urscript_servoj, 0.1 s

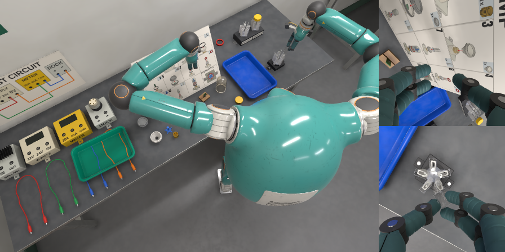R joints 78 50 -56 85 -99 90 -111, 544 -182 143, 8 7 -99, 93 -36 4, 1, tips 0 -10 146, 12 12 147, -12 5 145. L joints 51 100 -28 133 -94 75 63, 402 331 248, 43 0 -90, 89 14 43, 28, tips 0 23 146, 12 -22 147, -12 -22 147. Torso joints 479. Base. Camera -281 307 1074, 39 4 -92, -1 -100 -5
servoj([1.3545, 0.8805, -0.9848, 1.4820, -1.7273, 1.5785, -1.9297]) # right
rq_move(253) # right
set_thumb([0.000, -0.010, 0.146]) # right
set_index([0.012, 0.012, 0.147]) # right
set_middle([-0.012, 0.005, 0.145]) # right
servoj([0.8814, 1.7447, -0.4969, 2.3253, -1.6455, 1.3039, 1.0963]) # left
rq_move(199) # left
set_thumb([0.000, 0.023, 0.146]) # left
set_index([0.012, -0.022, 0.147]) # left
set_middle([-0.012, -0.022, 0.147]) # left
set_torso([0.479])
set_base([0.000, 0.000, 0.0000])

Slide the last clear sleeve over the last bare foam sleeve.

servoj([1.3524, 0.8779, -0.9868, 1.4819, -1.7299, 1.5751, -1.9285]) # right
rq_move(255) # right
set_thumb([0.000, -0.005, 0.144]) # right
set_index([0.012, 0.004, 0.144]) # right
rq_move(198) # left
set_thumb([0.000, 0.024, 0.146]) # left
